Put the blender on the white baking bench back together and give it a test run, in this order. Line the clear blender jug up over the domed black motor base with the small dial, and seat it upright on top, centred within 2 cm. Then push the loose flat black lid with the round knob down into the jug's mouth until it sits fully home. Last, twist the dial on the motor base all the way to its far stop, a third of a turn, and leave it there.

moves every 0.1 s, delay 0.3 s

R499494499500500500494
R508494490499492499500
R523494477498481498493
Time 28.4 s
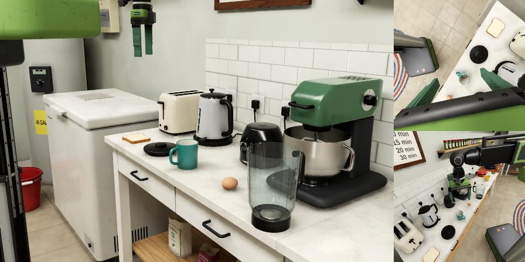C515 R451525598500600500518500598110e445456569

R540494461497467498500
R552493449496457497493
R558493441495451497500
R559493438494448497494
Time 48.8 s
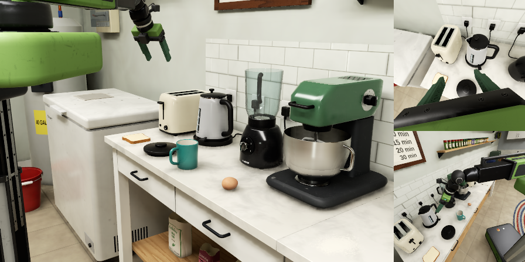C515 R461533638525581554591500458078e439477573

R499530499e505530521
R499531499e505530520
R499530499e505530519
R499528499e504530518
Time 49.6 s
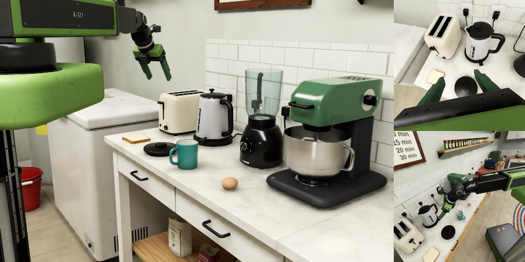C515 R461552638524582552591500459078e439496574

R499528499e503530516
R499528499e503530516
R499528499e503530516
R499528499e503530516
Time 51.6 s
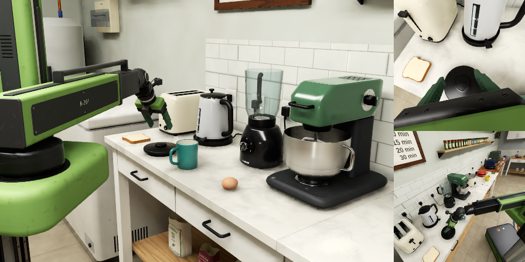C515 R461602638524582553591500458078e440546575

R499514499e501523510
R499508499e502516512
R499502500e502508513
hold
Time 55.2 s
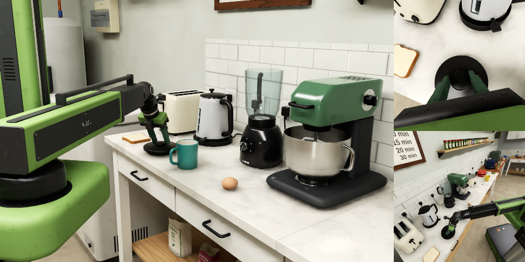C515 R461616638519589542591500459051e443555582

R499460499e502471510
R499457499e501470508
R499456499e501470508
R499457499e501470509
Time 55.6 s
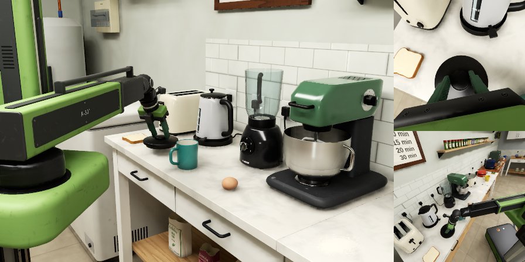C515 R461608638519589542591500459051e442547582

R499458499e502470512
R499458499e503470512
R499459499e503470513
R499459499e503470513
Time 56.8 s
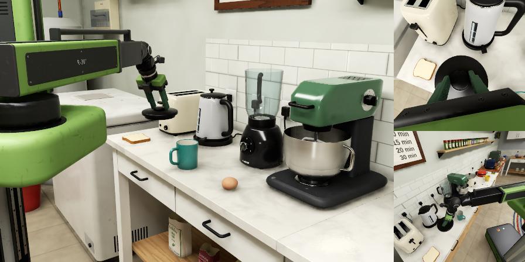C515 R461578638520588543591500459051e442517581

R500459499e504470515
R499459499e504470515
R499459499e504470515
R499458499e503470514
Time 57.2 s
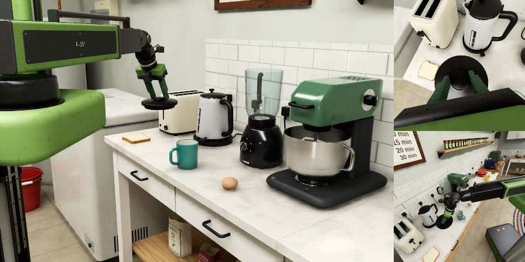C515 R461568638520588544591500459051e442507580

R499458499e503470514
R499459499e503470515
R499458499e503470515
R499458499e503470515
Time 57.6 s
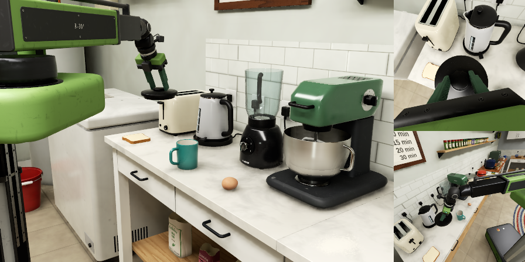C515 R461558638520588543591500459051e442497580

R499458499e503470515
R499458499e503470515
R499459499e504470516
R499459499e504470516
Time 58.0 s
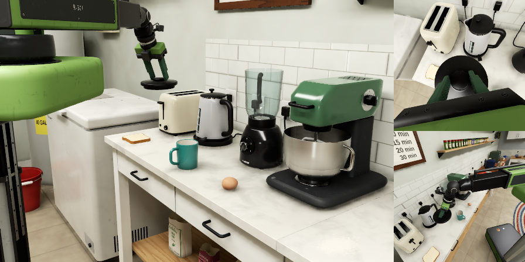C515 R461548638520588543591500459051e442487580

R499459499e504470516
R499460499e504470517
R499462499e505470519
R499467499e505472520
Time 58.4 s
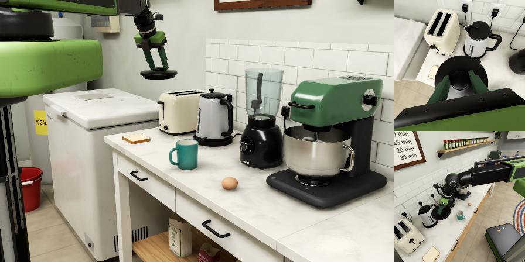C515 R461538638520588543591500459051e442477580

R499472499e505477520
R499479499e505485519
R499484499e504491518
R499489499
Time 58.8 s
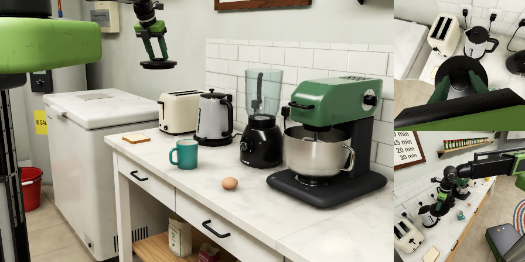C515 R461529638519589542591500459051e442468581

hold
hold
hold
R517493495500503500500
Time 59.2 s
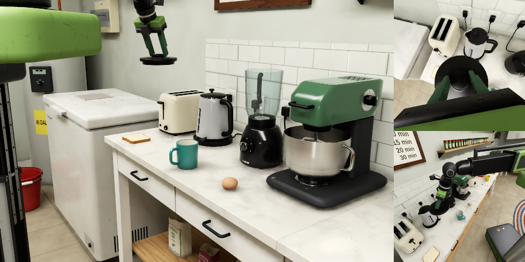C515 R461527638519589542591500459051e442466581

R536493490500505500500
R557493484500508500500
R568493480500510500500
R574493476500511500500
R576493475500511500500
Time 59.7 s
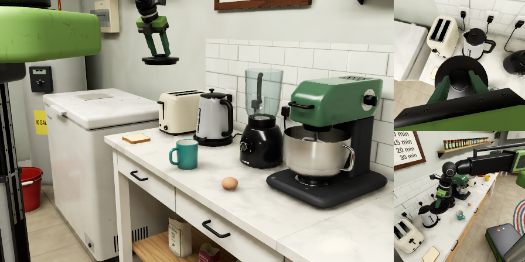C515 R467527637520589541590500456051e449466580

R577493474500511499500
R577493473500511499500
R577493473500511499500
R576493473500511499500
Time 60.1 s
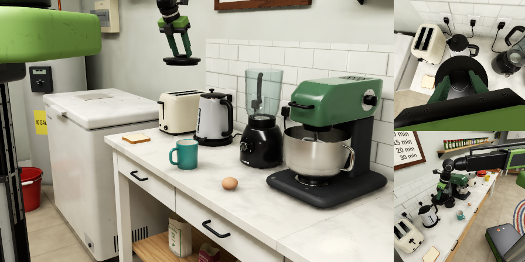C515 R491527630524589539584501446051e467466576

R576493472500511499500
R576493472500511499500
R576493471500511499500
R575493471500510499500
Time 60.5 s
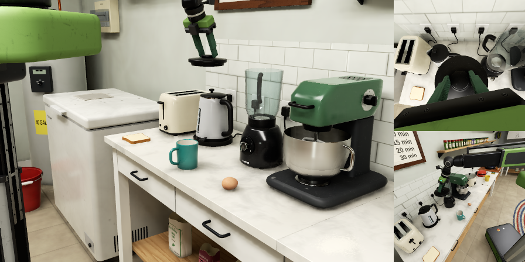C515 R516527622529589535577500436051e486466571

R571493471500510499500
R566493473500509500500
R556493476500508500500
R544493480500506500500
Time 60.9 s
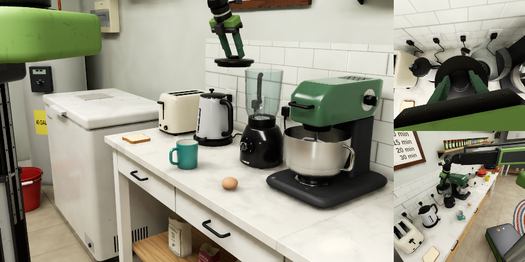C515 R541527614533589532569500428051e506466567

R527493486500504499500
R513492492
hold
R500493499
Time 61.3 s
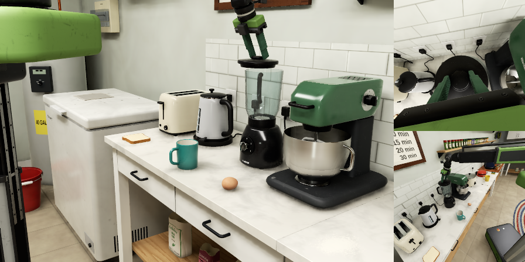C515 R559527606535589529563500422051e519466563

hold
hold
hold
hold
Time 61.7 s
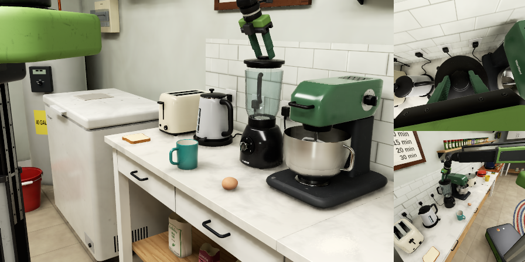C515 R561527605536589528562500421051e520466563

R498498499e504505515
R499505499e504512515
R499512499e504519515
R499512499e504519515
hold
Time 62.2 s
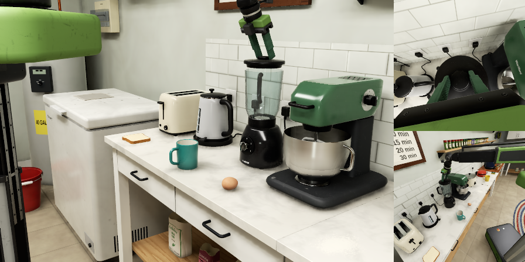C515 R561528605536589528562500421051e520467563

hold
hold
hold
R498494499500500500517
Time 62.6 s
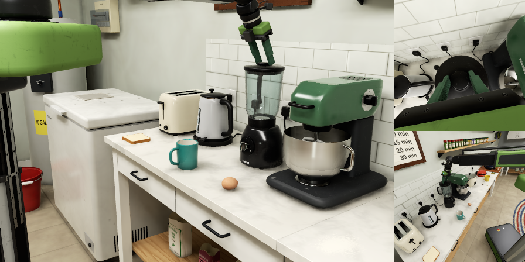C515 R561533606537589528562500421051e520471563

hold
hold
R499493499
hold
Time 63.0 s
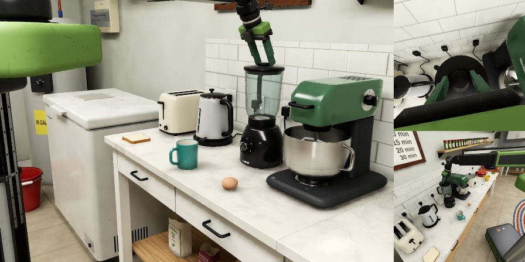C515 R561533605536589528562500421068e519472563

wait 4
R499494499
hold
R499496499
R499497499
R499498499
R499499499
